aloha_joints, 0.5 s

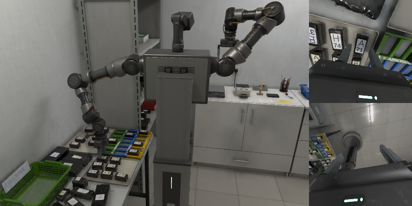R joints -17 137 55 132 -73 50 170, 339 -307 1389, 0 0 -100, 0 -100 0, 110. L joints 8 76 -123 113 30 -35 -12, -22 470 816, 0 0 -100, 100 -4 0, 52. Torso joints 905. Base. Camera -1336 -99 1729, 91 15 -37, 16 -99 -1
[0.137, 1.322, -2.145, 1.973, 0.515, -0.608, -0.205, 0.48, -0.289, 2.383, 0.961, 2.304, -1.276, 0.877, 2.965, 1.00, 0.905, 0.000, 0.000, 0.000]

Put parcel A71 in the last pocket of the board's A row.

[0.133, 1.257, -2.126, 1.873, 0.471, -0.579, -0.130, 0.48, -0.289, 2.382, 0.960, 2.305, -1.276, 0.877, 2.965, 1.00, 0.906, 0.000, 0.000, 0.000]
